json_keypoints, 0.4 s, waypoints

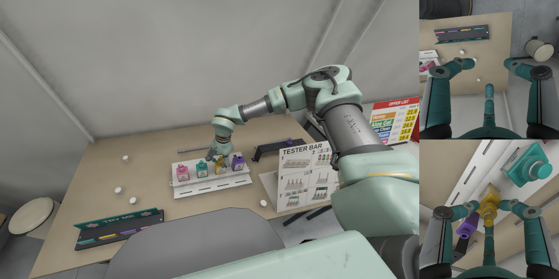R 469 -145 953, 0 0 -100, 99 17 0, 40, tips 0 -28 147, 24 14 147, -24 14 146. L 335 461 1223, -1 0 -100, -42 91 0, 58, tips 0 37 147, 32 -18 146, -33 -18 147. Base. Head -12 48. Camera 103 -14 1519, 66 -14 -74, -21 -98 0
{"right": {"points": [469.1, -144.4, 1073.1, 440.1, -149.9, 953.0, 498.9, -139.6, 953.2], "thumb": [0.0, -27.8, 146.5], "index": [24.3, 13.6, 146.6], "middle": [-23.9, 14.2, 146.2]}, "left": {"points": [335.8, 460.9, 1342.9, 318.4, 495.9, 1222.9, 351.4, 425.4, 1222.8], "thumb": [0.0, 37.1, 146.8], "index": [31.7, -18.1, 146.3], "middle": [-32.6, -17.8, 146.5]}, "base": [0.0, 0.0, 0.000], "head": [-0.208, 0.830]}

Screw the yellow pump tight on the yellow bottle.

{"right": {"points": [469.6, -144.8, 1073.5, 444.7, -149.5, 953.4, 494.8, -140.8, 953.5], "thumb": [0.0, -22.8, 146.5], "index": [19.3, 11.6, 146.6], "middle": [-20.9, 12.2, 146.2]}, "left": {"points": [335.8, 461.0, 1342.8, 318.4, 496.2, 1222.8, 351.6, 425.4, 1222.7], "thumb": [0.0, 37.5, 146.1], "index": [32.5, -17.4, 146.7], "middle": [-33.1, -17.9, 146.3]}, "base": [0.0, 0.1, 0.000]}
